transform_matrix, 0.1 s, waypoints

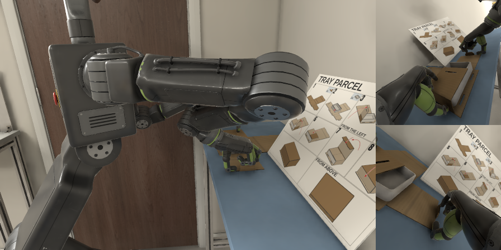R 371 -260 9, 23 -11 -97, 85 -46 26, 24, tips 15 20 109, 17 74 104, 6 44 74, -10 40 66, -21 39 60. L 495 -40 37, -8 -44 -90, -37 85 -38, 48, tips 12 -3 123, 13 -87 124, 6 -44 75, -10 -41 66, -22 -39 60. Base. Camera -74 -725 354, 47 83 -30, 86 -50 -5
right matrix: 0.471 0.851 0.233 0.371 0.882 -0.459 -0.107 -0.260 0.016 0.256 -0.967 0.009; gripper: 0.024; thumb: 0.015 0.020 0.109; index: 0.017 0.074 0.104; middle: 0.006 0.044 0.074; ring: -0.010 0.040 0.066; little: -0.021 0.039 0.060
left matrix: -0.925 -0.371 -0.085 0.495 -0.300 0.848 -0.438 -0.040 0.234 -0.380 -0.895 0.037; gripper: 0.048; thumb: 0.012 -0.003 0.123; index: 0.013 -0.087 0.124; middle: 0.006 -0.044 0.075; ring: -0.010 -0.041 0.066; little: -0.022 -0.039 0.060
base: 0.000 0.000 0.000

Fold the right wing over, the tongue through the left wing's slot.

right matrix: 0.305 0.948 0.089 0.370 0.952 -0.303 -0.029 -0.255 0.000 0.094 -0.996 -0.005; gripper: 0.019; thumb: 0.016 0.021 0.107; index: 0.018 0.065 0.107; middle: 0.006 0.044 0.075; ring: -0.010 0.041 0.067; little: -0.021 0.039 0.059
left matrix: -0.921 -0.374 -0.105 0.493 -0.301 0.859 -0.413 -0.041 0.245 -0.349 -0.904 0.025; gripper: 0.033; thumb: 0.014 -0.006 0.123; index: 0.016 -0.078 0.124; middle: 0.006 -0.043 0.074; little: -0.021 -0.039 0.060
base: 0.000 0.000 0.001
